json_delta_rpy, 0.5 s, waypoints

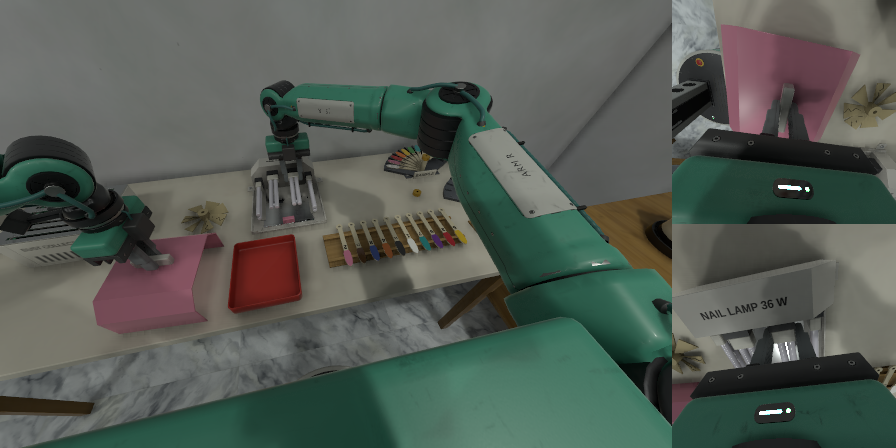R 693 0 71, -3 0 -100, 0 -100 0, 31. L 432 293 103, 0 1 -100, 100 -6 0, 13. Base. Head -12 49. Camera 126 -14 482, 65 -13 -75, -20 -98 0

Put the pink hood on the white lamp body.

{"right": {"position": {"x": -4.0, "y": -0.7, "z": -1.3}, "rotation": {"roll": 0.1, "pitch": -1.0, "yaw": -0.5}, "grip": 0.00}, "left": {"position": {"x": 2.1, "y": 0.2, "z": -2.0}, "grip": 0.00}, "base": {"forward": 1.3, "left": 0.1, "turn_left": 0.0}, "head": {"pan": 0.1, "tilt": 0.0}}
